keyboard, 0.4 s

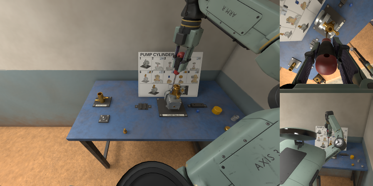R 176 231 428, 0 100 0, 59 0 -81, 30. Base. Camera 533, 0 69 73, 100 0 0

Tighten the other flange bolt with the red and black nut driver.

> e49 x8
